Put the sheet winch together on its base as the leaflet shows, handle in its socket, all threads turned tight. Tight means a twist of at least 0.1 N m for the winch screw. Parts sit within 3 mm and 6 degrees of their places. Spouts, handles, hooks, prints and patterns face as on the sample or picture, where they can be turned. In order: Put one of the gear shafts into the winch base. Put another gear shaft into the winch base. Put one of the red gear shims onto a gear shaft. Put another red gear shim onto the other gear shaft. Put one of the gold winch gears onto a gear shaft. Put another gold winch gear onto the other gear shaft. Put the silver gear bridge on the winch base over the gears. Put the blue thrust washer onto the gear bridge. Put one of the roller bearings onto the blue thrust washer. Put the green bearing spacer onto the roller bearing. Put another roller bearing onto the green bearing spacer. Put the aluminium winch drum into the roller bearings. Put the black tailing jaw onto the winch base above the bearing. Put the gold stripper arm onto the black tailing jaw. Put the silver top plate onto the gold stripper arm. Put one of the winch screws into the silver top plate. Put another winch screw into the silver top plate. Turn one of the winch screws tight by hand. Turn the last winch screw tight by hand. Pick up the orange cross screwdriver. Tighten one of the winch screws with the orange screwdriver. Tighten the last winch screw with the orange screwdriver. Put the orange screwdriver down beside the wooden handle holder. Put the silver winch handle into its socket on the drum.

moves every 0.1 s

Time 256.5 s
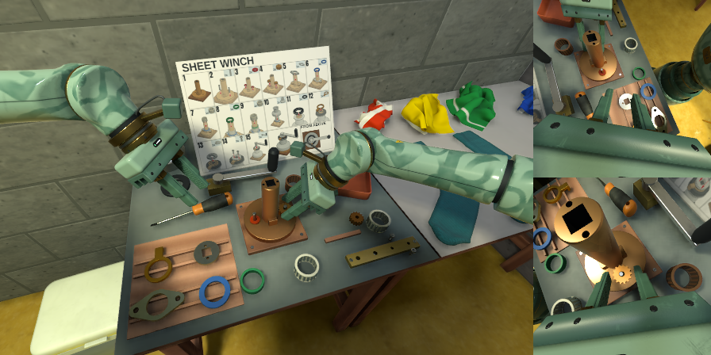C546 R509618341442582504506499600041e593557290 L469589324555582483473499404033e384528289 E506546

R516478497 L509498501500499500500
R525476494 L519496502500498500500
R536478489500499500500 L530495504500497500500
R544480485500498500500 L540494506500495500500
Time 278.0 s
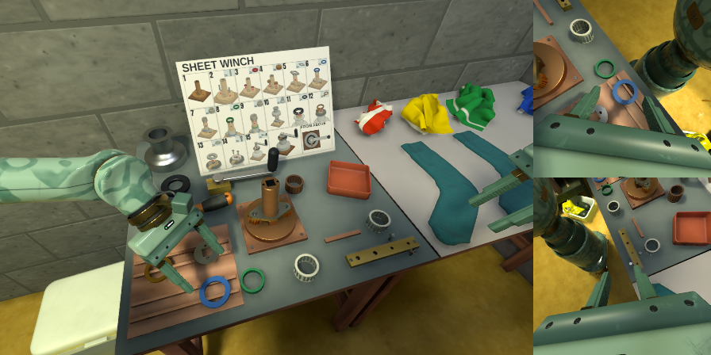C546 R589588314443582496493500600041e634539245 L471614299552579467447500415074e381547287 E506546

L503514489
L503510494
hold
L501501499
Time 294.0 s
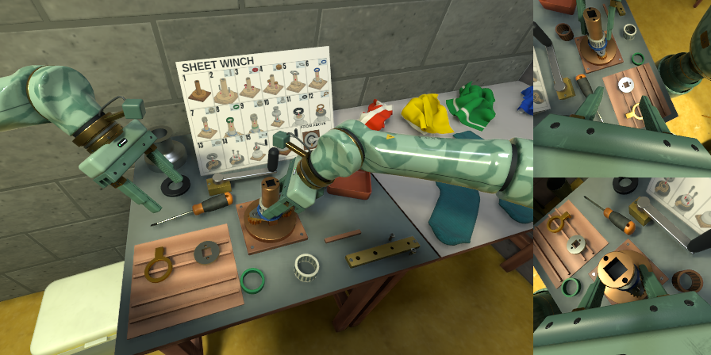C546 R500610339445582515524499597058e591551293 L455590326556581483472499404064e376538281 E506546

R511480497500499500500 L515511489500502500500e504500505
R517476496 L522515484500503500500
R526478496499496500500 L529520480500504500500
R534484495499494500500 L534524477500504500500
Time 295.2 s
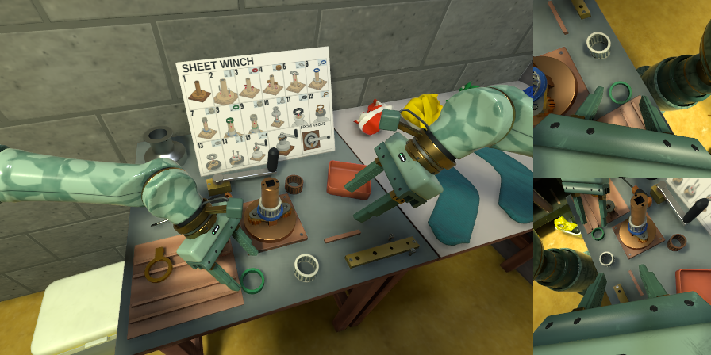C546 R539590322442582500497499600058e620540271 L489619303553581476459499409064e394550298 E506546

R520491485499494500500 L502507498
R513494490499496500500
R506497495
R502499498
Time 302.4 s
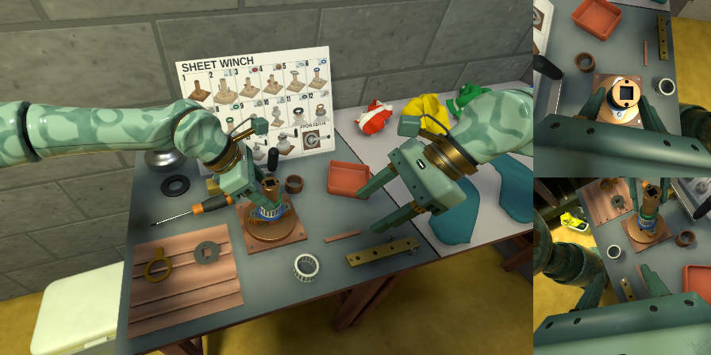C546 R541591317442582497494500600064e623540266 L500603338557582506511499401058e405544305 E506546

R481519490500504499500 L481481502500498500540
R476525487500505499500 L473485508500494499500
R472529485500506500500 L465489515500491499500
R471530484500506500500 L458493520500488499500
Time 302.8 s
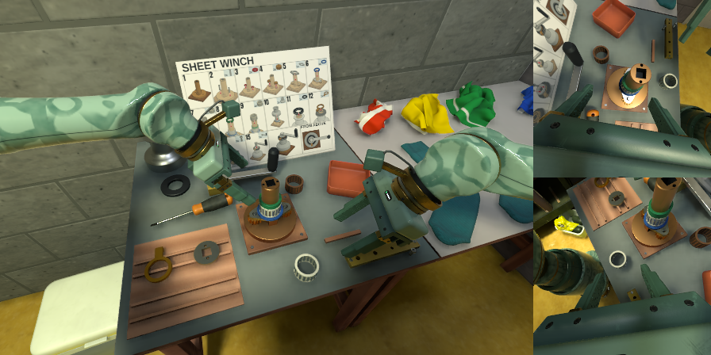C546 R530602312443582501502500600064e621545269 L487597342557581511521499402098e396541300 E506546

R474529487501505500500 L455495525500486500500
R479526491501503500500 L455497527500486500500
R485523495500502500500 L455497529500486500500
R491517498 L456497530500485499500
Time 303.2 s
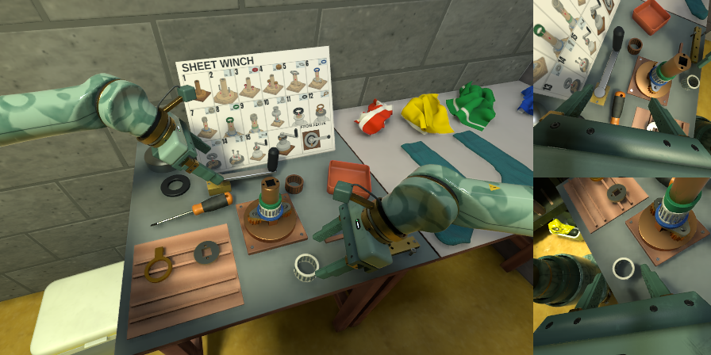C546 R522613309443582504506500600064e617551273 L468596354554581523542498409098e387541293 E506546

R495510499 L456496531501485499500
L456496531501486500500e491496491
R500501500 L457497531501486500500
R501500500 L457497532501486500500
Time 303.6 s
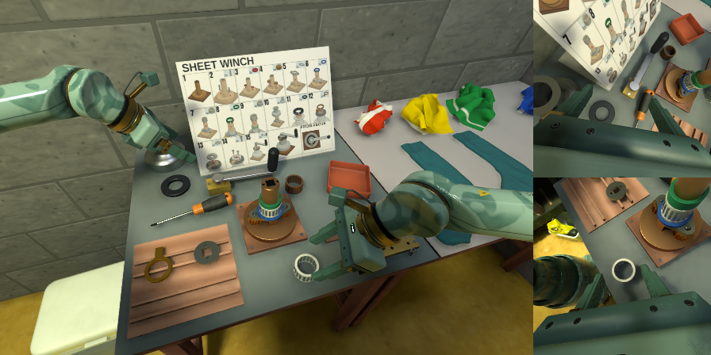C546 R521615309443582504506500600064e616553274 L449595368549580535560498420098e383541289 E506546

L457497532501486500500
L457496531501485500500
L458497531501486500500
L460499530501487500500
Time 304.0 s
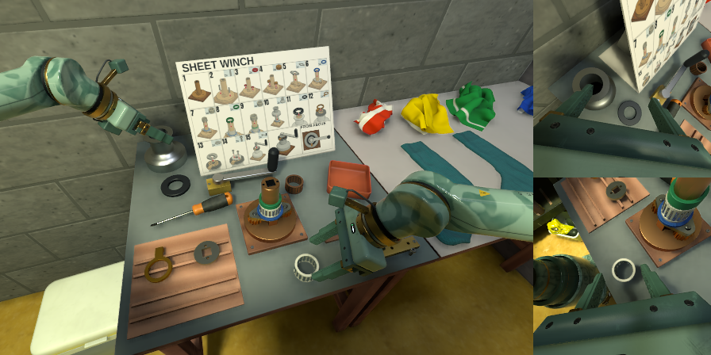C546 R521615309443582504506500600064e616553274 L430594382541580545575499434098e383541290 E506546

L466503528501488500500
L475507524501490500500
L486510518501494501500
L495512511500497501500
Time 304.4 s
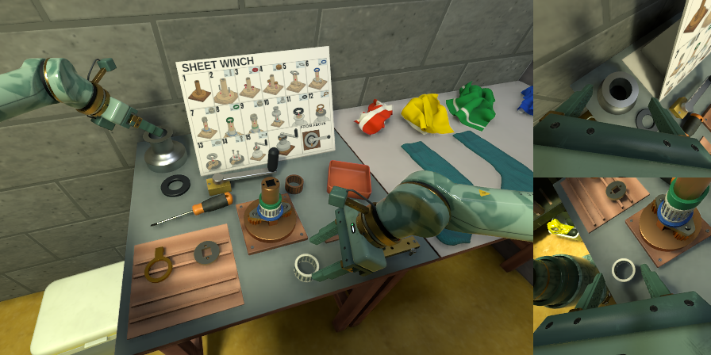C546 R521615309443582504506500600064e616553274 L421597392535579550583499444098e387544293 E506546

L501510506
L502505502
L501501500
hold
hold
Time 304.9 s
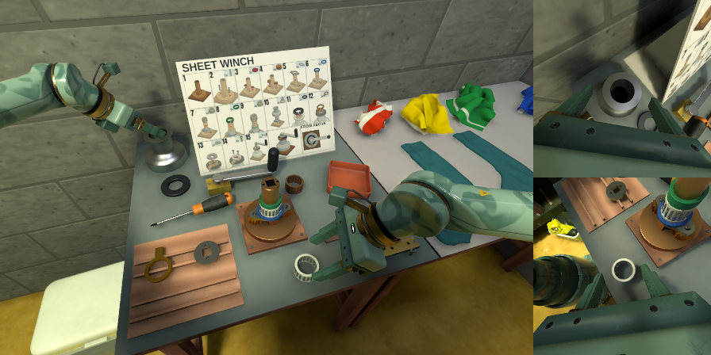C546 R521615309443582504506500600064e616553274 L421600393534580550583499444098e389545295 E506546

R497503500
R494507500
R492512500
R492515500501500501500
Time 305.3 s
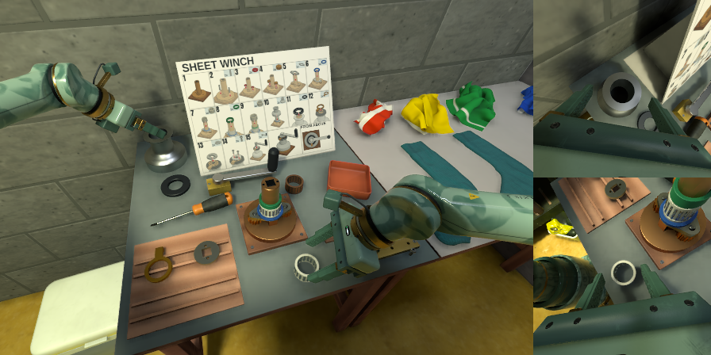C546 R519618309443582504506500600064e614555276 L421600393534580550583499444098e389545295 E506546

R495515499
R498513499
R499509499
R500505500
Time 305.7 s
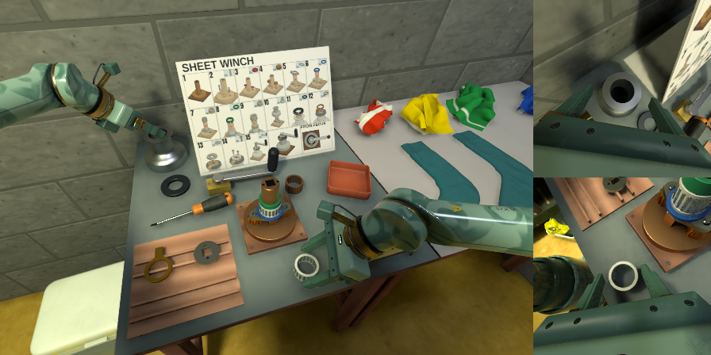C546 R518624309442581504506499600064e612558276 L421600393534580550583499444098e389545295 E506546

R500502500
hold
hold
hold
R500499500500500500476
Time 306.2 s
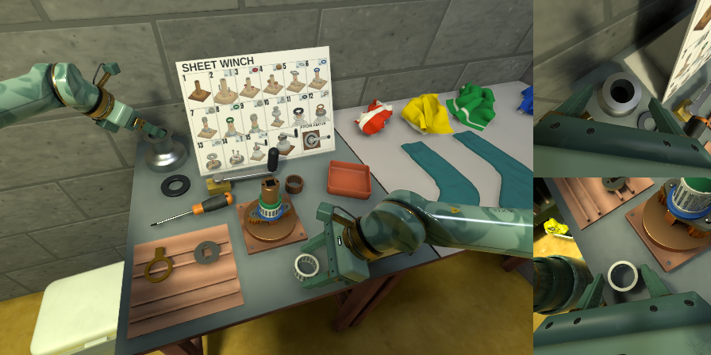C546 R518625309442581505506499600064e612559276 L421600393534580550583499444098e389545295 E506546

hold
hold
hold
R500497499
R500493499e501493502
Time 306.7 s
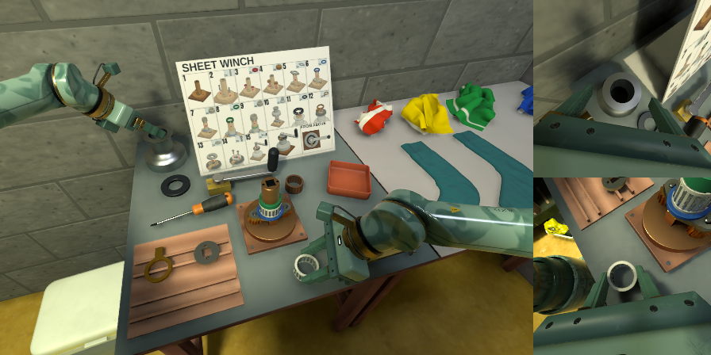C546 R517624309442581504506499600047e612559276 L421600393534580550583499444098e389545295 E506546

R500486501500500500504
R499478502
R496469505500501500500
R492463510500503500500
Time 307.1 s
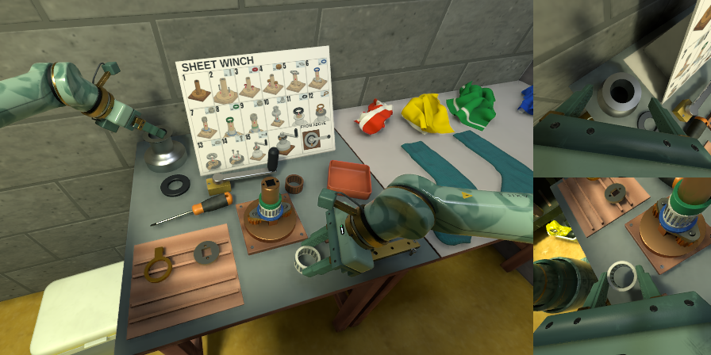C546 R517615310442582505507499600047e613553277 L421599393534580550583499444098e389545295 E506546

R489459515500504500500
R487457518500504500500
R486457520500504500500
R486459522500504500500
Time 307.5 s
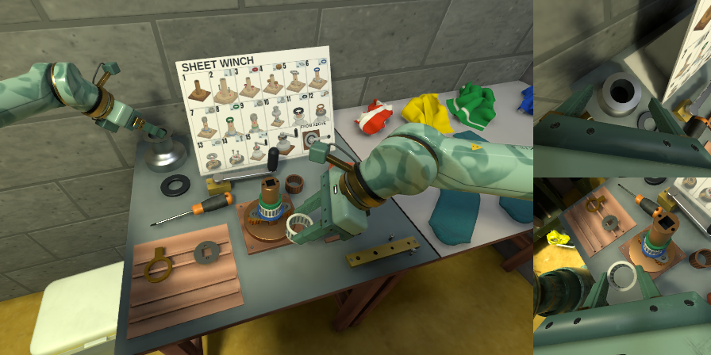C546 R512597318443582508513499599047e609545282 L421599393534580550583499444098e389545295 E506546

R484462526500505500500
R482467531500505500500
R481474532500504501500
R482482531501504501500
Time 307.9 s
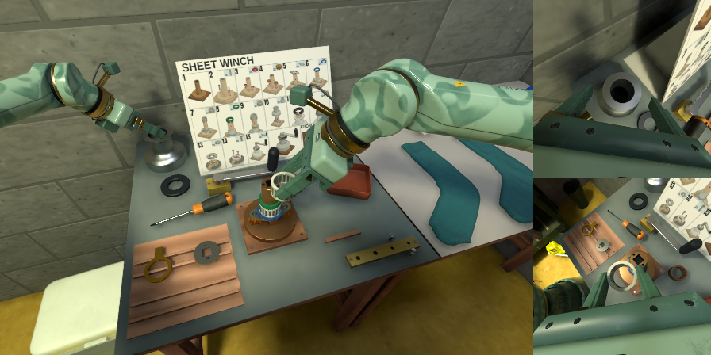C546 R504583330443582511520500598047e599538289 L421599393534580550583499444098e389545295 E506546

R486494526501504500500
R490505519
R495511511
R498512505
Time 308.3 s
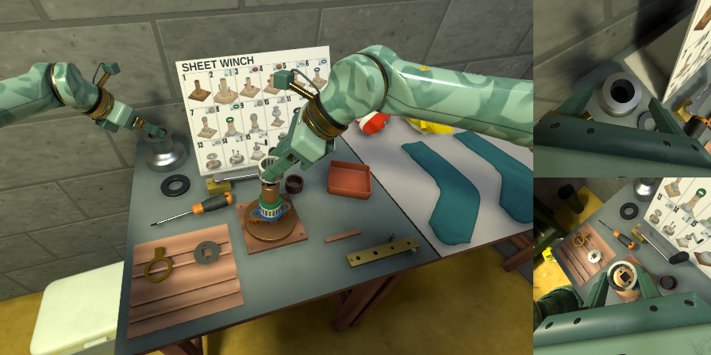C546 R499583339444582513523500597047e592538293 L421599393534580550583499444098e389545295 E506546

R500509500500501500500
R500504499
hold
hold
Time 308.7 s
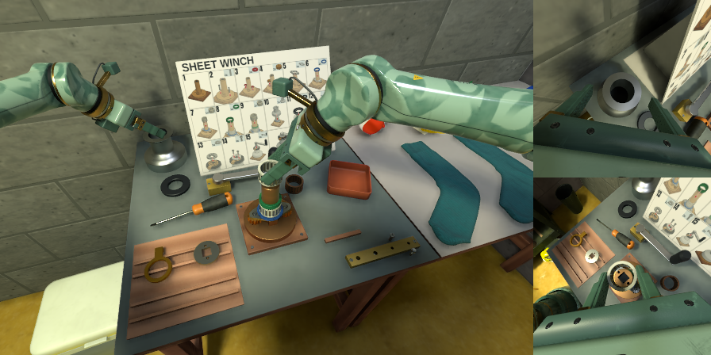C546 R499586339444582514524500597047e592540293 L421599393534580550583499444098e389545295 E506546

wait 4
R501503498501500500500
R501506497e502500499
R501507497
R500508499
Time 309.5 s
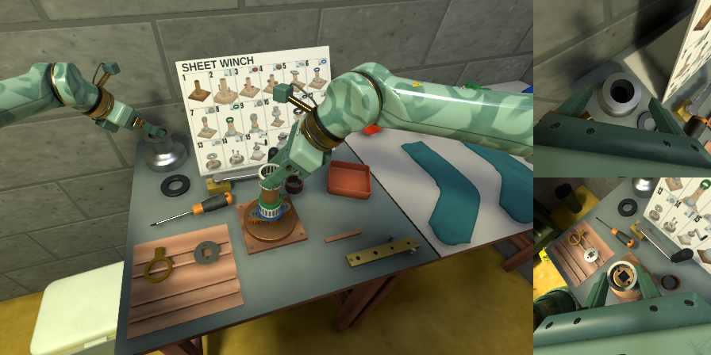C546 R499588339444582515524499597047e592540293 L421599393534580550583499444098e389545295 E506546

R500514499
R500519499
R500521499
R500520499
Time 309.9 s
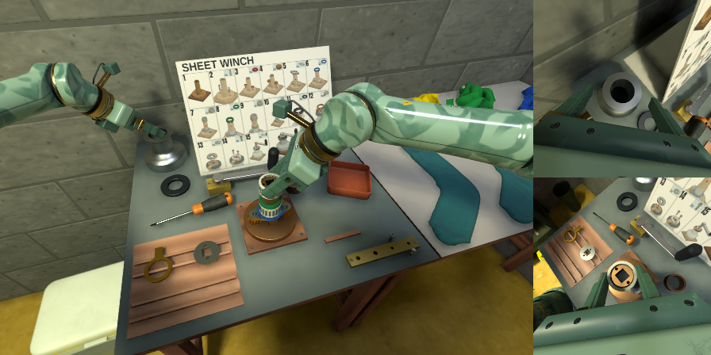C546 R499596339444581515524499597047e592544293 L421600393534580550583499444098e389545295 E506546

R500515499
R501508499
R501503499
hold
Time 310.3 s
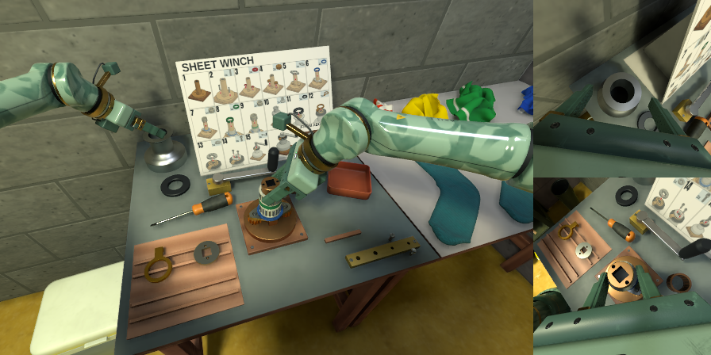C546 R499600339444581515524499597047e592547293 L421599393534580550583499444098e389545295 E506546

hold
R500500499500500500510
hold
hold
R500499499
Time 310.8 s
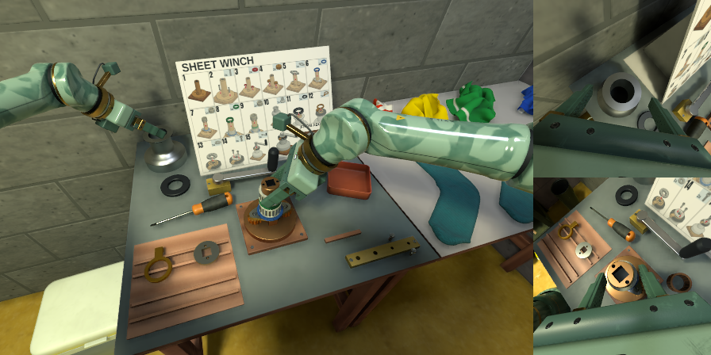C546 R499601339444581515524499597057e592547293 L421600393534580550583499444098e389545295 E506546

R502496499 L501500501
R504491498 L504503504
R508485497 L507508506501500499500
R512480497 L508513508
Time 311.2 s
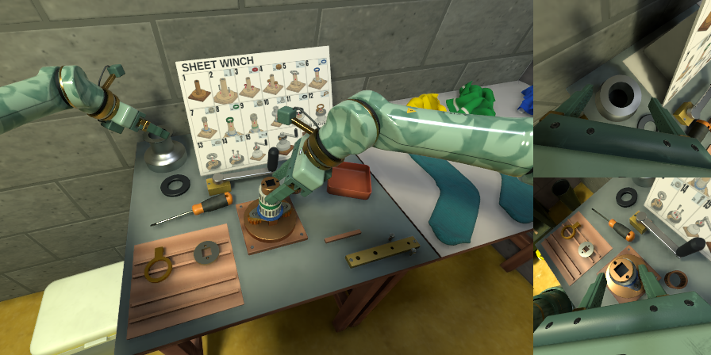C546 R502596338444581515524499597057e594545292 L423602395535579550583499444098e391546296 E506546

R519480496500500500467 L506515507
R527485493 L504513504
R534492491 L501511500
R537496490 L500507499
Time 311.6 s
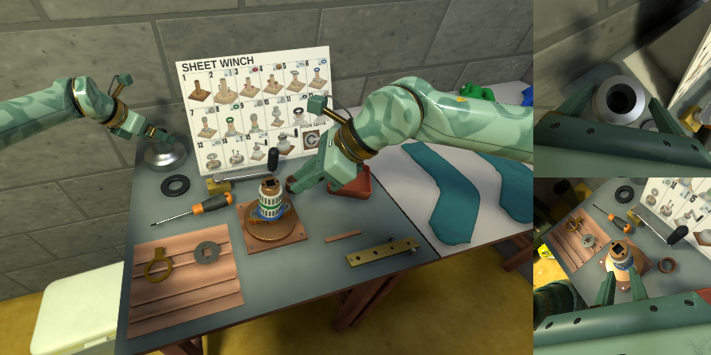C546 R514591335444581515524499597024e603542286 L425608396535579550583499444098e395550298 E506546

R538500490 L500504499
R538504489 L500501500
R538506489
R538507489
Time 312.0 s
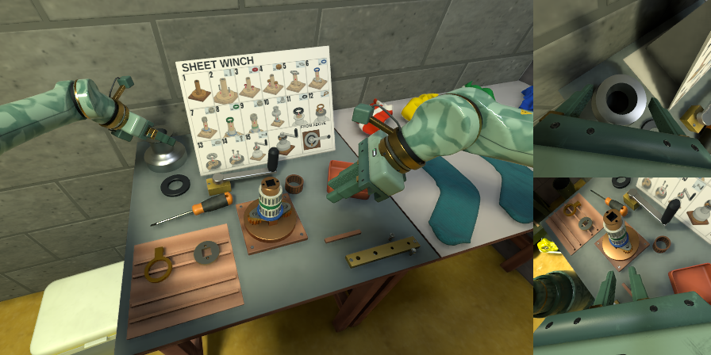C546 R531593331444581515524499597024e615543276 L425609397535579550583499444098e395551298 E506546

R537509488
R537510488
R536511488
R536512489499500500500
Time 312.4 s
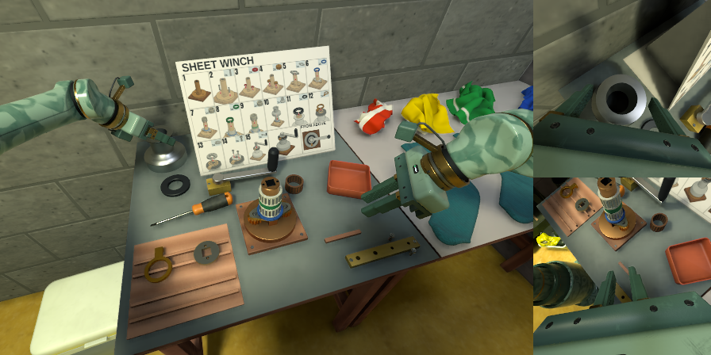C546 R547597326444581515524499597024e625545264 L425609397535579551583499444098e395551298 E506546

R536512489e514500476
R536512489e512499477
R536513489
R536513488
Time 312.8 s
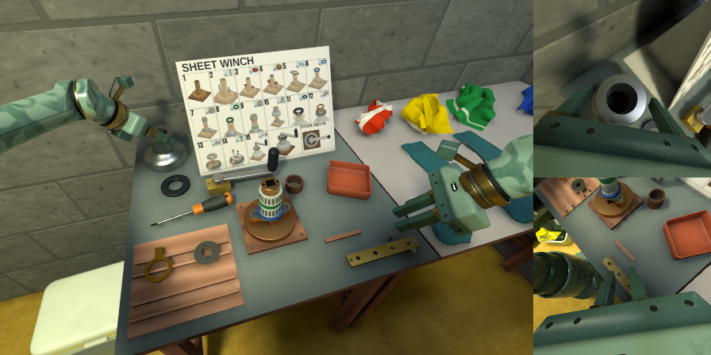C546 R563603321444581514524499597024e630545253 L425609397535579551583499444098e395551299 E506546

R536514489
R535514489
R531517490
R523520492
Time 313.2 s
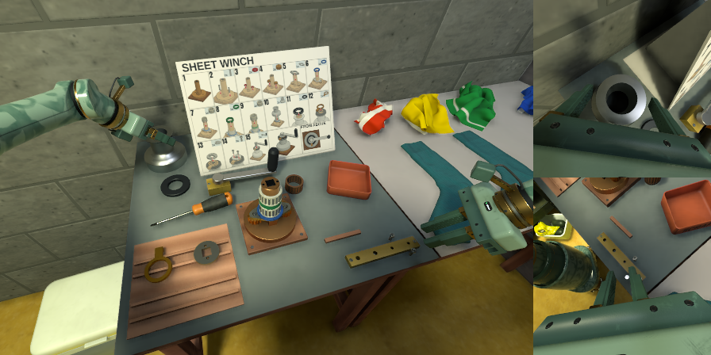C546 R577610317444581514524499597024e634546244 L425609397535579551583499444098e395551299 E506546

R513520496
R503517499
R497510500
hold
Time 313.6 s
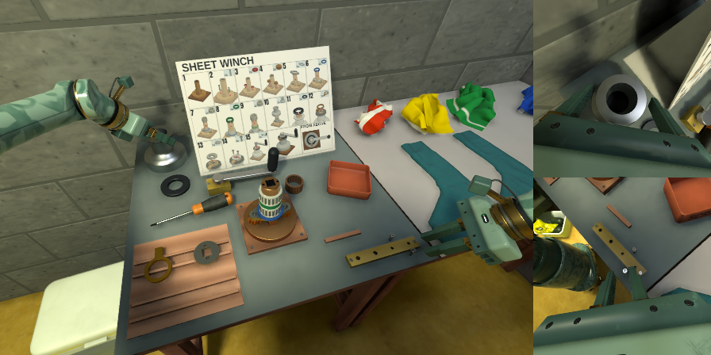C546 R579616317444582514524500597024e633549244 L425609397535579551583499444098e395551298 E506546

R499500499
hold
R500500500
L500499499500499500468
hold
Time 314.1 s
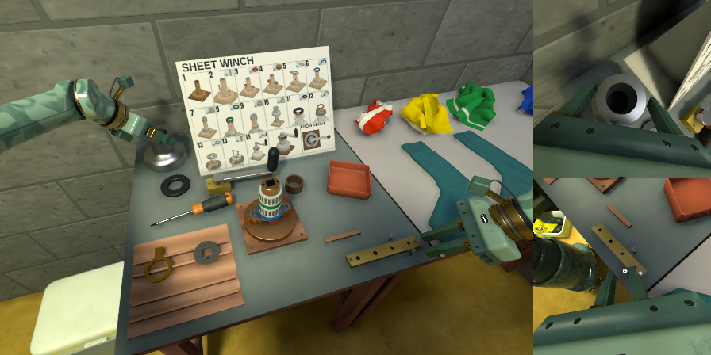C546 R579617317444582514524500597024e633549244 L425608396535579551583499445079e395551298 E506546

L500499499500500500500
L500500500
L500497500
L500492499
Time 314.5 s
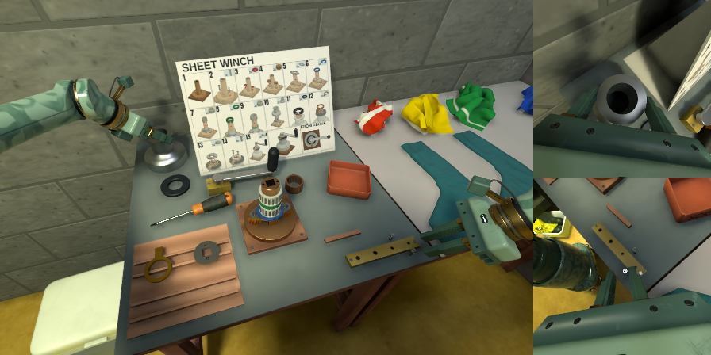C546 R579617317444582514524500597024e633549244 L425608396535579550583499445078e395550298 E506546

L501484496500501500500
L502476491501502500500
L506470482501504500500
L509469470500507499500
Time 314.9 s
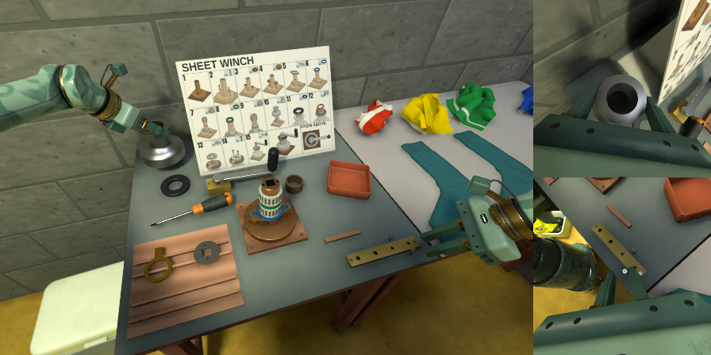C546 R579617317444582514524500597024e633549244 L426598391537579549581499441078e390546295 E506546

L514469463500509499500e474481478
L518471459500510499500
L524472459500511499500
L528474461500511499500
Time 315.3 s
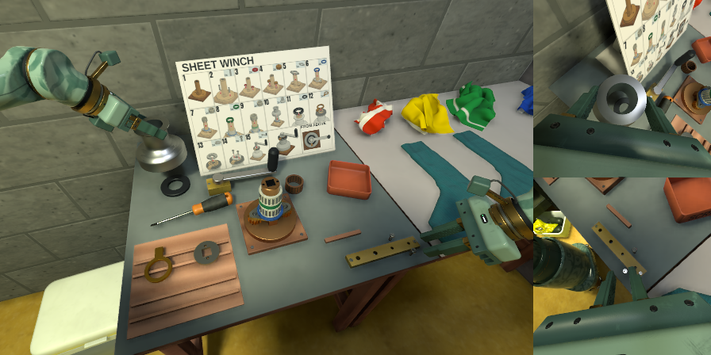C546 R579617317444582514524500597024e633549244 L435587374544579543571499430078e380539286 E506546

L534475465500511499500
L538477468500511500500
L542479471500511500500
L545480474500510499500
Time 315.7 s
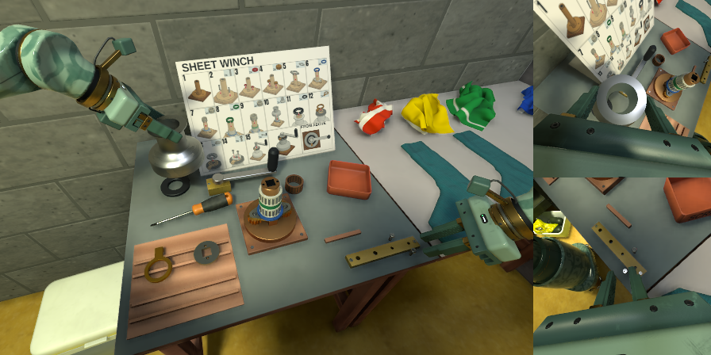C546 R579617317444582514524500597024e633549244 L451578360550579536560499420078e378535284 E506546

L546481476500510499500e510489510
L547482477500510499500
L548484478501510499500
L548485479501509499500
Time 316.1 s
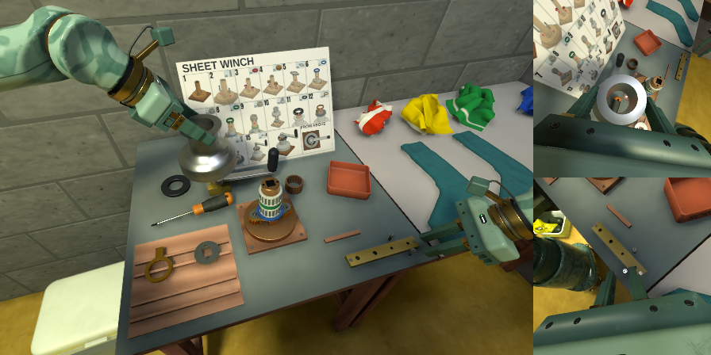C546 R579617317444582514524500597024e633549244 L469572352555578529549499413078e384532289 E506546

L547485479500509500500
L547485479500510500500
L546487480500510499500
L544490481500508499500e525491516
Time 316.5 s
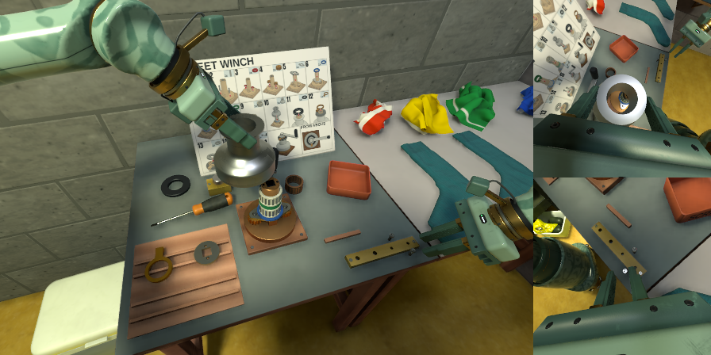C546 R579617317444582514524500597024e633549244 L492566343559578520535498406078e394528297 E506546

L537496483500507499500e524493514
L528502487500506500500
L517508492
L507511496501501500500
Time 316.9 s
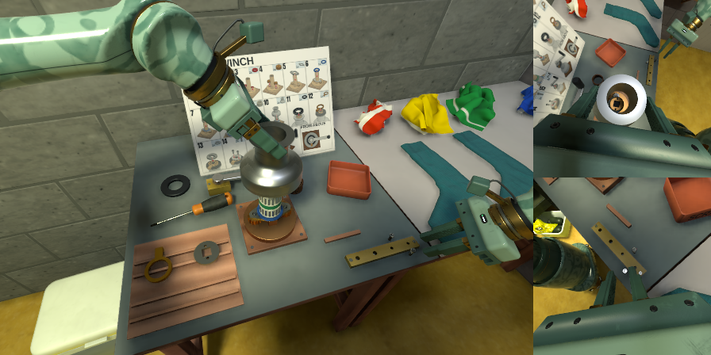C546 R579617317444582514524500597024e633549244 L502568338560578516528498404078e402527302 E506546

L501509498
L500503499500501499500
hold
hold
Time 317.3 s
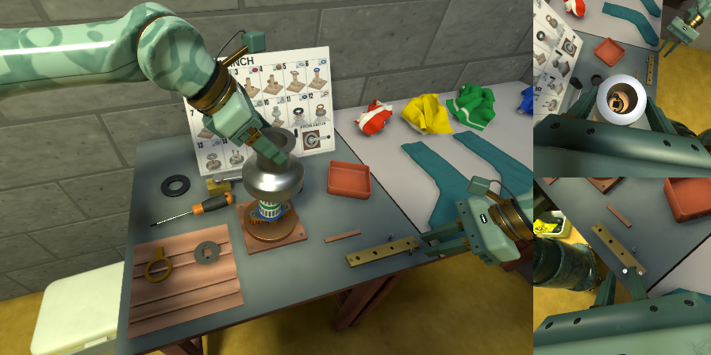C546 R579617317444582514524500597024e633549244 L503570338561578516527498404078e402529302 E506546

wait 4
L498501499500499501500
L497504499
L498506499500499501500
L498507499
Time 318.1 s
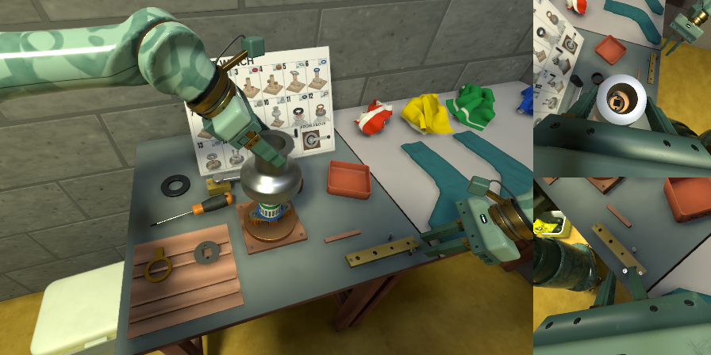C546 R579617317444582514524500597024e633549244 L502572338559579517529499404078e402529302 E506546

L499509499
L499513499
L500519499
L500525499
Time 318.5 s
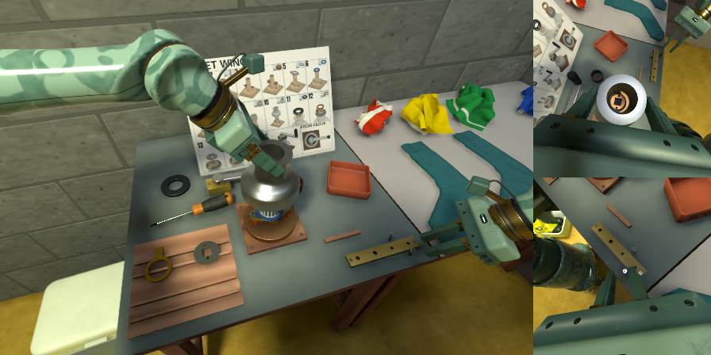C546 R579617317444582514524500597024e633549244 L502579338559579517529499404078e402532303 E506546

L500528499
L499529499
L499528499
L500527499
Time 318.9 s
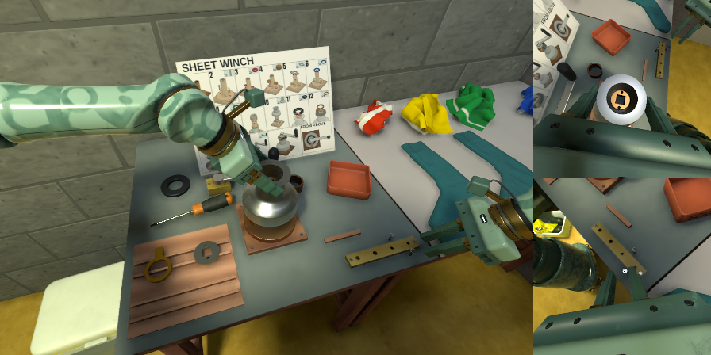C546 R579617317444582514524500597024e633549244 L502592338559579517529499404078e402539303 E506546

L500524499501500501500
L499519499e504506502
L500512499e502503501
R500499499 L500506499
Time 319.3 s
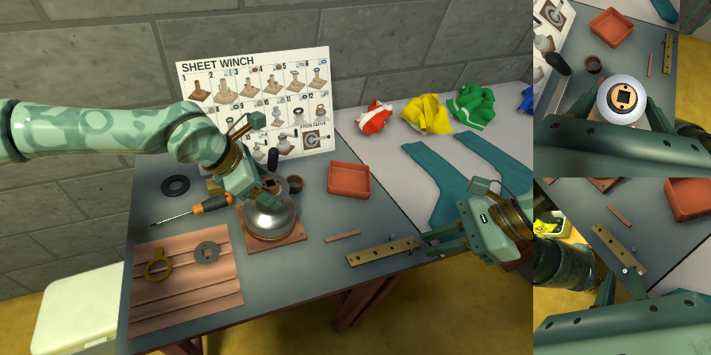C546 R579617317444582514524500597024e633549244 L502600338558579517529500404078e403543304 E506546

L500502499
hold
hold
L499500499500500500510
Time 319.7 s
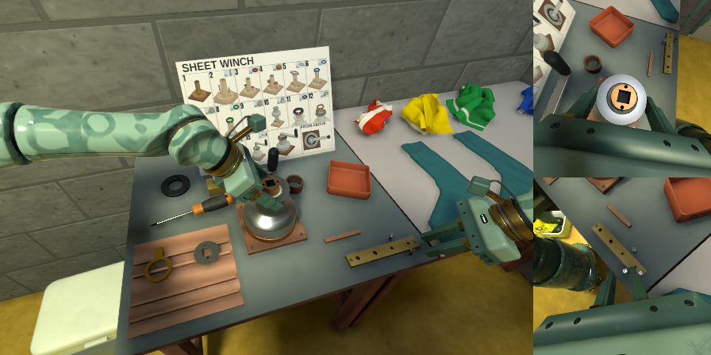C546 R579617317444582514524500597024e633549244 L502602338559579517529500404078e403543304 E506546

hold
hold
L500500500
L500499500
L498495499
